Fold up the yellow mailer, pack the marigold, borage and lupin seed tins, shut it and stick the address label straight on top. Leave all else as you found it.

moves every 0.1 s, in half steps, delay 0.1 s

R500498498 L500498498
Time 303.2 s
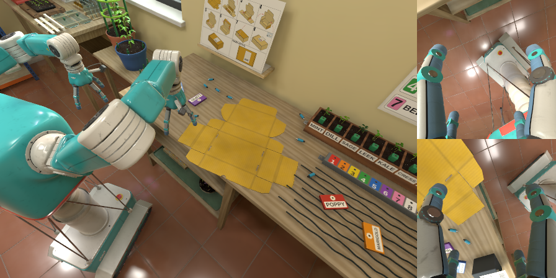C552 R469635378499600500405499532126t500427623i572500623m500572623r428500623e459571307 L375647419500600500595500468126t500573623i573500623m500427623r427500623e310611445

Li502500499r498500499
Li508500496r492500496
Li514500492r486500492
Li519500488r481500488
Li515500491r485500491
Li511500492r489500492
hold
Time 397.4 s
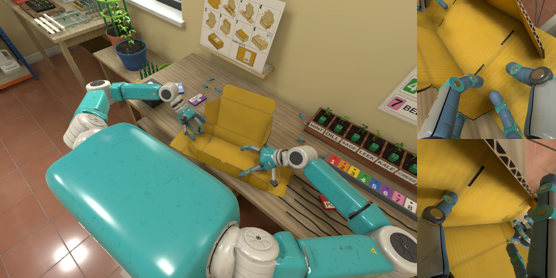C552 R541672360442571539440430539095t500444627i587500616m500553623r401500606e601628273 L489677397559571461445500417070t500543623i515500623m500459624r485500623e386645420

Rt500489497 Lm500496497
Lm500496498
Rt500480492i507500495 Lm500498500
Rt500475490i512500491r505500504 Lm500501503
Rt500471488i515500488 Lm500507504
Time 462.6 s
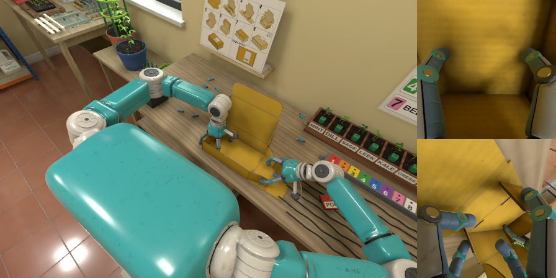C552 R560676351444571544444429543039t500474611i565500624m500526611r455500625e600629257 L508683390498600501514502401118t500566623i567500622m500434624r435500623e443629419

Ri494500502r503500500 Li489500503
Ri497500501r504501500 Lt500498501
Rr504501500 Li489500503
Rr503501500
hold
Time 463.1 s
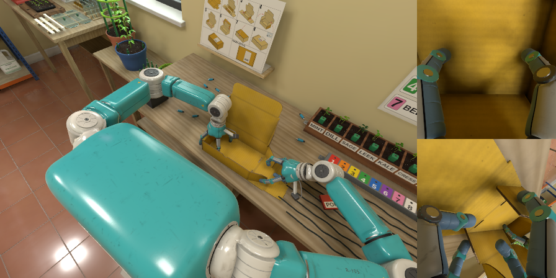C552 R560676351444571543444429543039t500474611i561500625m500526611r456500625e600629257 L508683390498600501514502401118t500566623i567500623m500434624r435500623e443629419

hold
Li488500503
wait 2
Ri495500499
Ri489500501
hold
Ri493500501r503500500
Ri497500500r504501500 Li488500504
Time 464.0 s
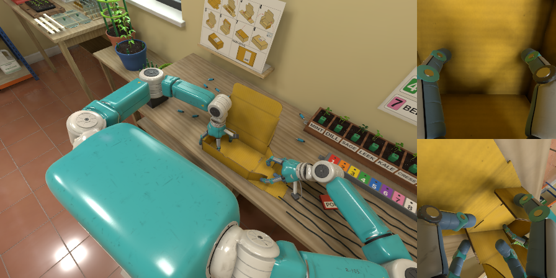C552 R560676351444571543444429543039t500474611i555500625m500526611r456500625e600629257 L508683390498600502514502401118t500566623i566500623m500434624r435500623e443629419

Rr504501500
Ri499501500r503501500
Li488500503
Lt500498500
hold
Li488500502
L496514500i489500502r499500500
hold
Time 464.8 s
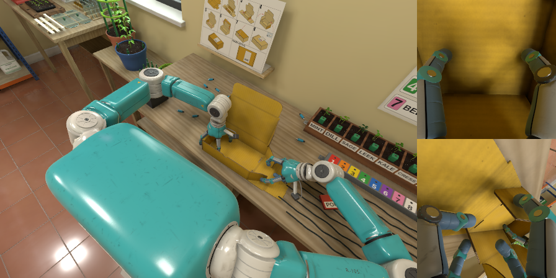C552 R560676351444571544444429543039t500474611i555500625m500526611r457500625e600629257 L508683390499600502514502401118t500566623i566500624m500434624r434500623e443629419

R498498502 Li489500502
R496500504
R488500509500500502500
R477500517 Li489500502
R471500523502500502500
R469502527
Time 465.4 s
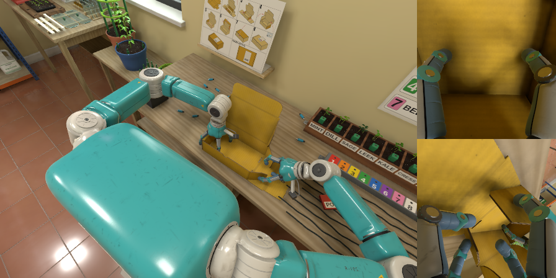C552 R557676353444570543444429543039t500474611i555500625m500526611r458500625e600631259 L508683390499600502514502401118t500566623i566500623m500434624r433500623e443629419

R465502528502500502500e502506532 Lr500500499
R461502530e500510538 Lt500498501
R458502532r499500500e498516542 Lr501500499
R456502534502500502500e498516542
R456502532i502500500 Li490500502r500500501
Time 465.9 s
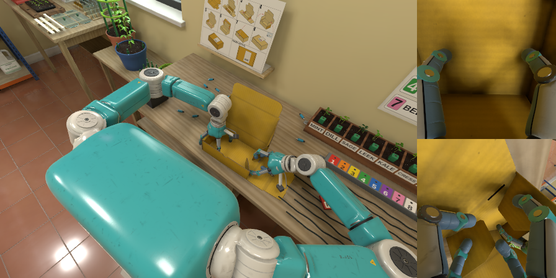C552 R548677360443569544445428542039t500474611i553500625m500526611r460500625e600634268 L508683390499600502514502401118t500566623i566500623m500434624r434500623e443629419

R461502530r499499500
R471502523i503499500r499499500
R483500513i502499500r499499500
hold
R504498496
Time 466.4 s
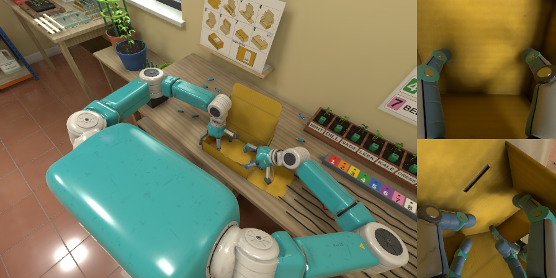C552 R539678367442568545445427541039t500474611i554500625m500526611r460500625e599637277 L508683390498600502514502401118t500566623i566500623m500434624r433500623e443629419

R519498485 Li490500503
R533498474 Lr501500500
R546498464 Lt500497501
R554496458498500498500
R556490455496500496500
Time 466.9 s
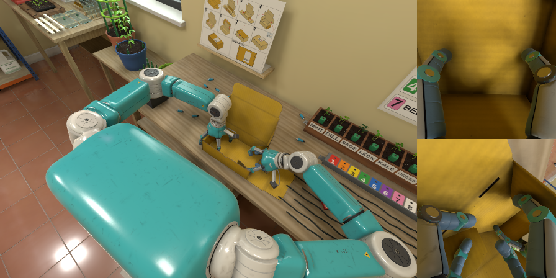C552 R547678361442569545445427542039t500474611i554500626m500526611r460500625e600634267 L508683390499600502514502401118t500566623i566500623m500434624r434500623e443629419

R556482457494500494500i499500500
R554468458489500487500e502450466 Lr500500499
R550458460485500481500
R537460470487500481500
R527472479491500488500 Lr499500500
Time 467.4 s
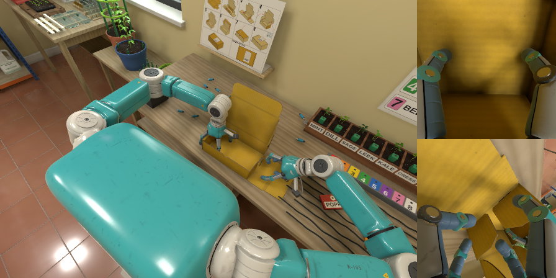C552 R561672351450577539439436547039t500474611i554500625m500526611r459500625e600624258 L508683390499600502514502401118t500566623i566500623m500434624r435500623e443629419

R514484491494500494500
Li491500502
hold
hold
hold
hold
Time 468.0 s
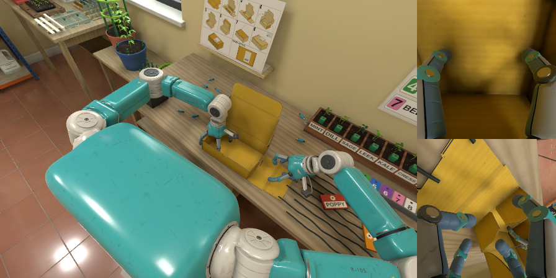C552 R564668348455582535435442550039t500474611i553500625m500526611r459500625e600621257 L508683390499600502514502401118t500566623i566500623m500434624r434500623e443629419

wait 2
R512500491491500488500t500495503i543500483r450500488
R527500477479500475500t500499500r445500484
R542506466470500463500t500502503i533500485m500493497r455500484
R548520460468500458500t500492504i513500490m500500501r480500487
R537542472477500471500t500497501m500501501
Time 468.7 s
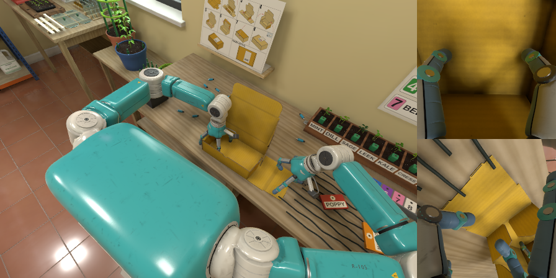C552 R572670342473594521425466557037t500473614i593500611m500524610r409500612e601617259 L508683390499600502514502401118t500566623i566500623m500434624r434500623e443629419

R521556483487500485500t500504497i502500499m500496499r497500498
R506554492t500513494i496500503m500484490r501500501
R500542500t500501498i501500500m500502500r499500500
R496532504t500499499
R496522504i502500498
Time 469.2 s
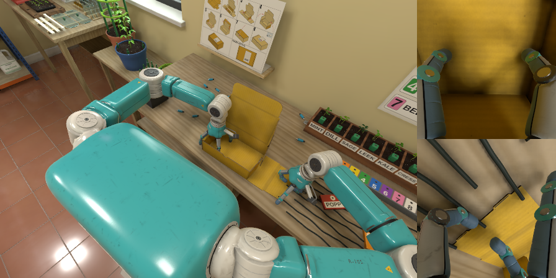C552 R576683339483598513422479559029t500475612i593500612m500518607r405500609e601621262 L508683390499600502514502401118t500566623i566500623m500434624r434500623e443629419

R496514502i503500497 Li492500502
R498510502i503500497
Rt500499501i503500497
hold
Rt500498502i503500497
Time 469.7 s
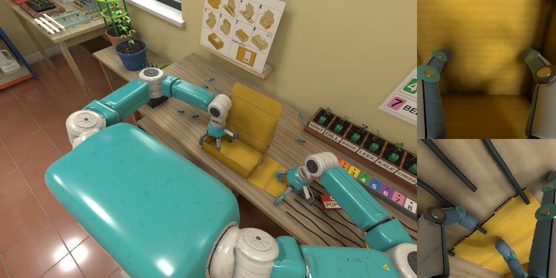C552 R575685339484598512422480560038t500475610i593500611m500526611r404500608e601623263 L508683390499600502514502401118t500566623i566500623m500434624r434500623e444629419

hold
R496506502t500498503
R494506504498500498500
R490506508494500492500t500498503e501502526
R486504509492500492500t500498503e500502532 Lt500498500
R483504511494500496500t500498503e501504528
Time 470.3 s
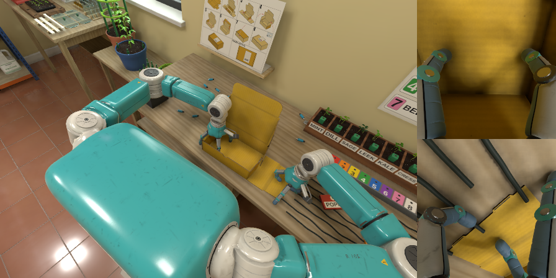C552 R574685340489599509422486560039t500473611i593500612m500526611r404500608e601623265 L508683390499600502514502401118t500566623i566500623m500434624r434500623e443629419

R486502509502500502500
R488502507508498510500 Lt500498501
R490500504513498521500
R492500504519500527500t500503501
R492500504523500529500
